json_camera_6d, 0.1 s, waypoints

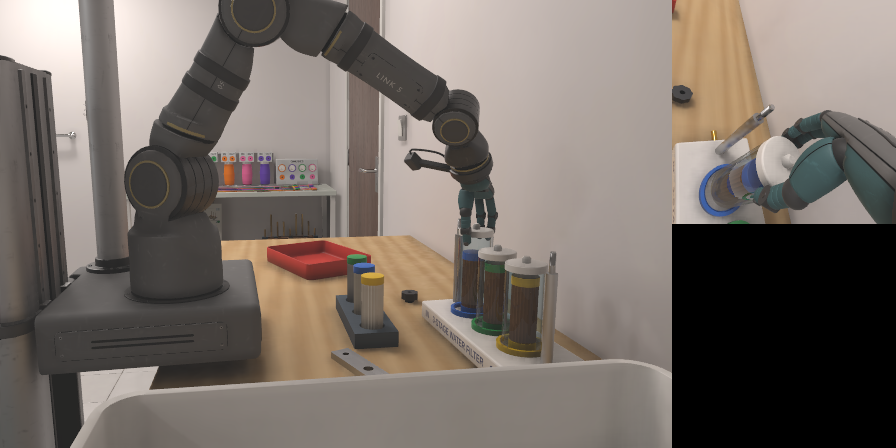R 230 19 901, 0 99 16, 64 -12 76, 49, tips 13 9 105, 20 71 105, 5 71 105. Base. Camera 328, 0 -99 -16
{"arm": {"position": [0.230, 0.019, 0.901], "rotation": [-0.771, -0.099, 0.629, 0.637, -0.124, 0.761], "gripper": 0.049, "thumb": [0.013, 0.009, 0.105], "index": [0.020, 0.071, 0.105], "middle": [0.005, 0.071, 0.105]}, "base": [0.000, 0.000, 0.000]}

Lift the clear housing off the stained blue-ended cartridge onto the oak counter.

{"arm": {"position": [0.229, -0.041, 0.890], "rotation": [-0.771, -0.099, 0.629, 0.637, -0.125, 0.760], "gripper": 0.035, "thumb": [0.014, 0.029, 0.102], "index": [0.019, 0.059, 0.105], "middle": [0.005, 0.060, 0.103]}, "base": [0.000, 0.000, 0.000]}
